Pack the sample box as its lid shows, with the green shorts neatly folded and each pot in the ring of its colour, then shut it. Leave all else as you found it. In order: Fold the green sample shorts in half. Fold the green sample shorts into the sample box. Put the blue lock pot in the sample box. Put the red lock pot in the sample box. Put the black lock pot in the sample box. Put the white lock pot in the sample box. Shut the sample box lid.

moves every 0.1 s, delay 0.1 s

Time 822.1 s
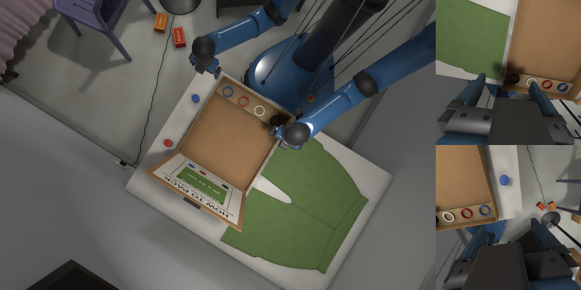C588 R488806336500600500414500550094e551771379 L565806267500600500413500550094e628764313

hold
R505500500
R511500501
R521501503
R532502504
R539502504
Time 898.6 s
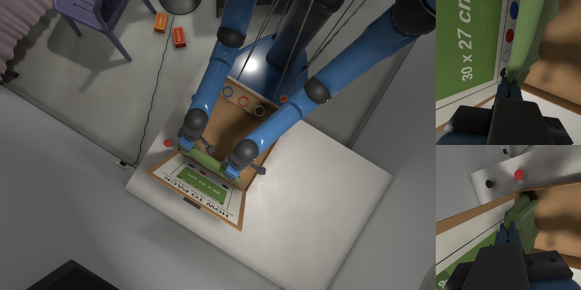C588 R471802256478590463547543577008e512759353 L512802232478590463546543577008e585756306

R507505511 L507505511
R507504512499500501500 L508504512
R508502512 L508503513499501500500
R508501512499500501500 L507502512498501501500
R507501511 L507501511
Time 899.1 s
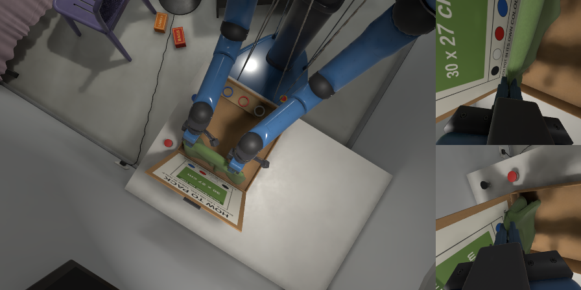C588 R474805262477589461546545577008e515762360 L516805238477589461546545576008e591760312

R505500509499500500500 L506500509
R504500506 L504500506
R502500504 L502500504
R501500502
L500499500499500500500
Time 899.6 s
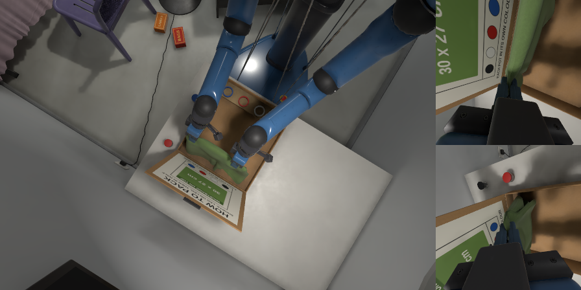C588 R477805266477589460546546576008e517764364 L518805242477589461546546576008e593762315

hold
hold
L500499501500500500500
hold
R500499500 L500500500
hold
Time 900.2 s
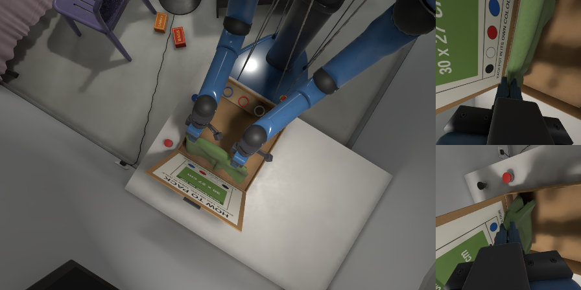C588 R477805266477589461546546576008e517764364 L518805242477589460546546576008e593762315

hold
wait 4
R502499502499500501500 L502500502
R504500505 L504501505500500501500
R507502509 L507502509
R509503512498500501500 L509503512499500501500
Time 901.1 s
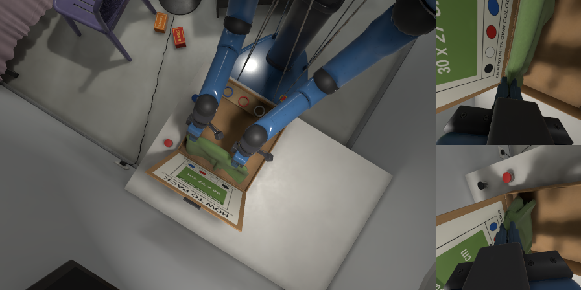C588 R478805267476588460545547576008e518764367 L519806243476589460545546576008e595763317

R509504513 L510505514498500501500
R509506514 L510506514
R509507513499501500500 L508506513499500500500
R508507512498501501500 L507506512499500501500
R505506509 L505506509
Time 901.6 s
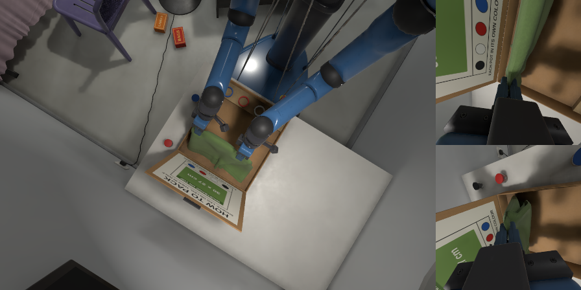C588 R482809274475587458545549575008e522767376 L524809250475587458544548575008e602765323

R503503506 L503503506499500500500
L502501503
hold
hold
hold
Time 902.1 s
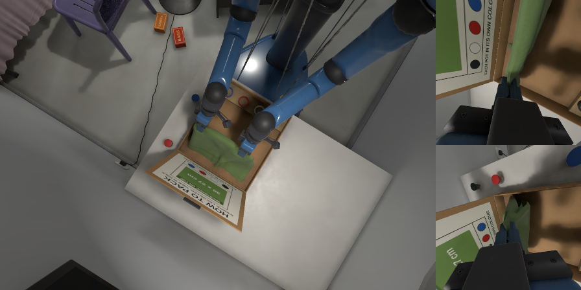C588 R484810277474587457545550574008e522767378 L525810252475587457544549575008e604766324

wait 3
L500500499
hold
L500499500
hold
hold
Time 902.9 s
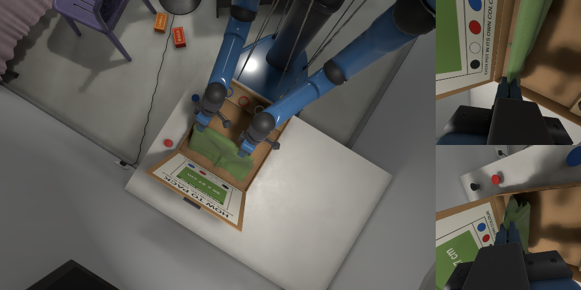C588 R483810276474587457545550574008e522767378 L525810252475587458544549575008e604766324

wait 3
R501501501 L501501501499501500500
R502503503 L502502503499501501500
R504506506499500500500 L504505506499501501500
R505509508 L505509508
R506512511498500501500 L507512511498500501500
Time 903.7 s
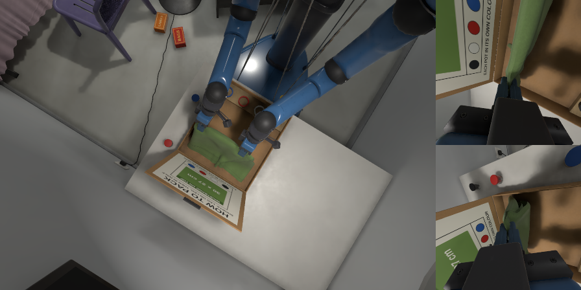C588 R484812278474586457545550574008e523767379 L526812253474586457544550574008e605766325

R508515513498500502500 L508515513497500502500
R510519515498500502500 L509519515497500502500
R510521517497500502500 L510521516497500501500
R510522517497500501500 L510522517497500501500
R510523516497500501500 L510523517497500502500
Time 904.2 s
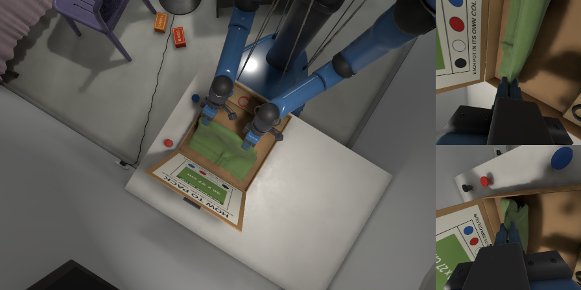C588 R489822286472584453543555572008e526768391 L530822261472584453543555572008e615768333

R509523516497500502500 L510524516497500502500
R510524516496500502500 L510524516497501502500
R510524516496500502500 L510523516497501502500
R509524516497500502500 L510524515497500502500
R509523515497500502500 L509524515497500502500
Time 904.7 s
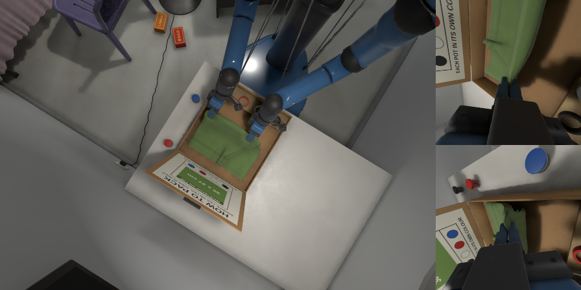C588 R494836295470580448541560569008e528767401 L536836270469580448541560568008e622768337

R509523515497500502500 L509523514497500502500
R508522513497500501500 L509522513497500502500
R507519512497501501500 L507519512
R506515509 L505515509498500501500
R505512507498500501500 L504512507
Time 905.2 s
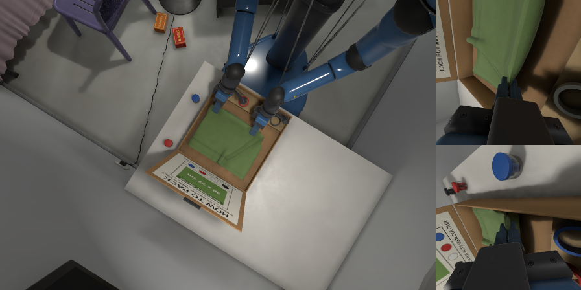C588 R498847301467576444539564566008e528767405 L540847277467576445539564566008e625768338

R502508504 L503508505499500501500
R501505503 L502505503
hold
hold
hold
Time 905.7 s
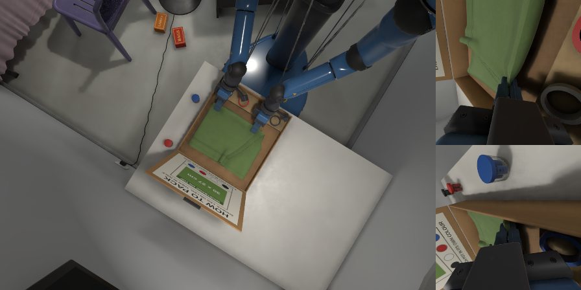C588 R500851304467575443539566565008e528766406 L541851279466575443538566564008e626768338

hold
hold
R499500500
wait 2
R500500500500500500514 L500499500500500500514
R500499500500500500520 L500499500500500500520
L500498500
R500498500500500501520 L501498501500500500524
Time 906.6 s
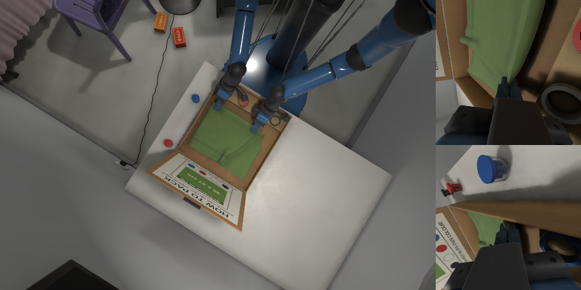C588 R500851304467575443539566565019e528766406 L541851279466575444538566565008e626768338

R501498501 L501498501
R501498502500500500504 L501498501499500500514
R502496503 L502496503
R502494504 L503494505500500500500
R504491506 L504491506
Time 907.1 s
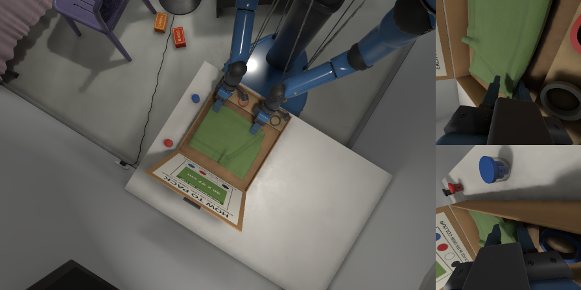C588 R500849305466575443538566565036e528766408 L542849280466575443538566564035e628767339

R505488508500500500504 L505489508500500500504
R506485511 L506485511
R508482512 L507481512
R508479513 L508479513
R507477513500500500504 L508477512500500500504
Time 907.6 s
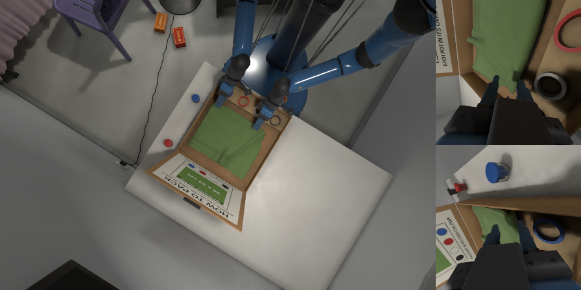C588 R503841310466575443538566565040e527764417 L545841285466575443538566564039e637766341

R507476511 L507477511
R506477509 L506478509
R504481506 L504481507
R502486504 L502485504
R501492501 L501492502
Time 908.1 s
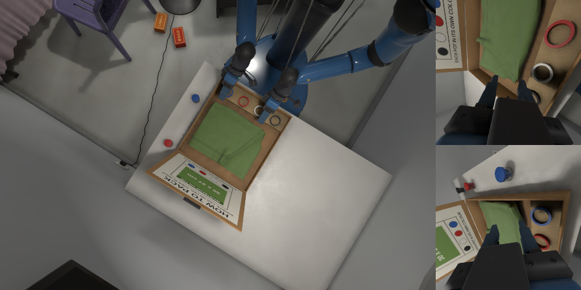C588 R506829315466575443538566565044e526761425 L548829291466575443538566564043e644764341

hold
R500500500
hold
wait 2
R499500500500499500500 L501499498
R498500500501498500500 L502497496
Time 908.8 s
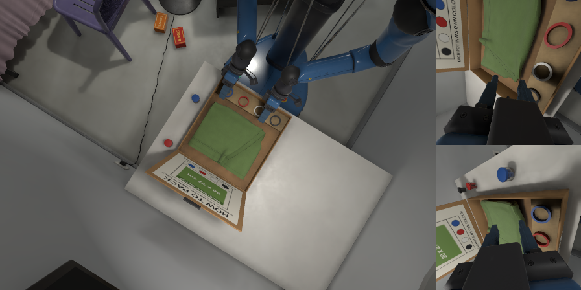C588 R507828316467575443538566565044e526761425 L548828291466575443538566564043e644764341

R497500500502496501500 L504494493
R495499500504495502500 L505491490500500499500
R493499500505493502500 L507489486
R491500500506491502503 L510486482500499499500
R489500500508489503500 L512484479499499498500
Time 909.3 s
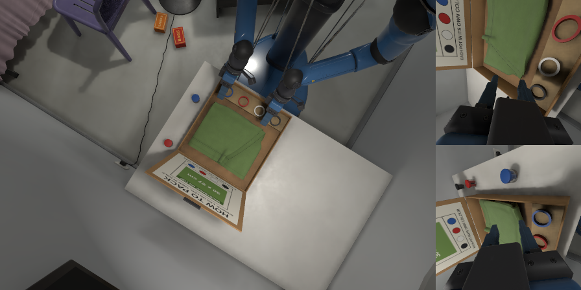C588 R504828316470578445529562573044e531761424 L551824285467575443539566565043e645764345

R488500500509487503500 L513482476499499498500
R488500500509487503500 L514481475500499498500
R488501500509487504500 L514481475500499498500
R487500500510487504500 L514481475499499498500
R487500501510487504500 L515481475499499498500
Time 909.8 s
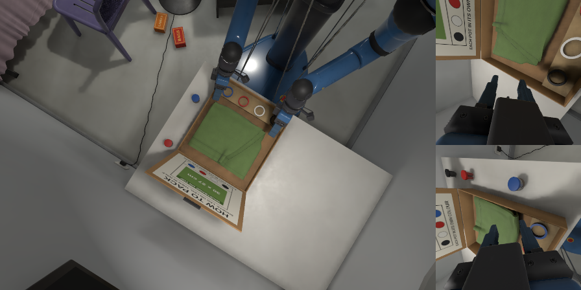C588 R497829316477585453507550586047e535763417 L559814272470576443540564565043e641764352

R488500500509486504500 L515481476499499498500
R488501501510486504503 L515481476499499498500
R488501500510487504500 L516481475500498499500
R488501500509487503500 L517482475500496500500
R488501501509487503500 L517482476500495501500
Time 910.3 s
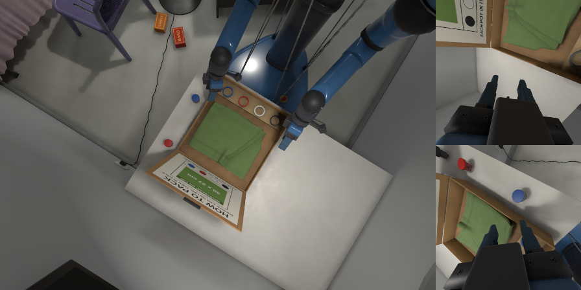C588 R491829316481591463480533592050e535766408 L568803259474577441540564566043e634765354

R489500500509487503500 L516482476500495501500
R490500500509486501500 L517482476501496500500
R489501500508486500500 L518482477501496500500
R488502500508486499500 L517482476500495501500
R489503500508485499503 L517482476500495501500
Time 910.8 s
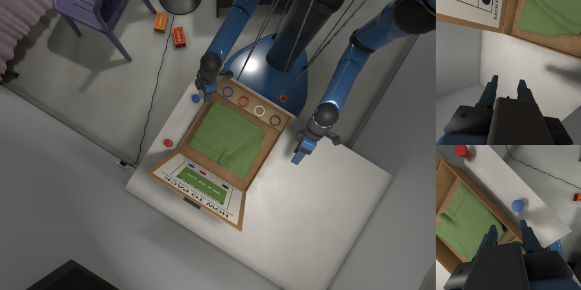C588 R484829316487596474456518588050e531767398 L577793246478577440534564569043e626767349

R490503500508485499500 L518482477501495500500
R490503500508486499500 L518482477501495501500
R490504500508486499500 L519482476500496501500
R490505500508486499503 L519483476500496500500
R492506500508486499500 L519483477501495500500
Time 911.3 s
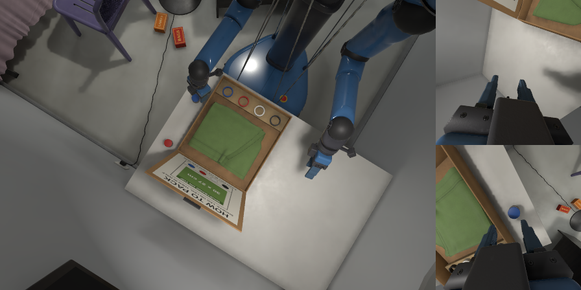C588 R479832316495599487433507574054e525768389 L588784233481577439527564572043e620768338

R493507500507486499500 L519483478501495501500
R495510500506487499500 L517485480500496501500
R496514500505488499500 L515487483500497500500
R498516501503490499500 L512489487500497500500
R498514501502493499500 L510491490
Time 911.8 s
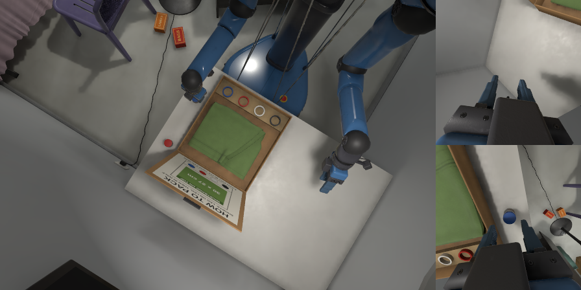C588 R475838315499600497417500555054e520767382 L597776222485578439520563575043e618767327

R499511501502496499500 L507494493500499500500
R499506500501497500500 L504497496500499500500
hold
R500501500500500500500 L501499500
hold
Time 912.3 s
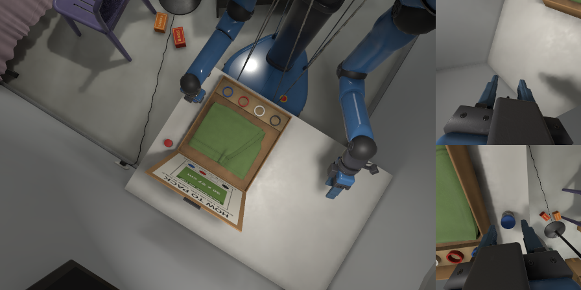C588 R475842315500600499413500550054e519767380 L599774219486578439519563575043e617767324

hold
R500503500
R500508500
R501511500
R501514500
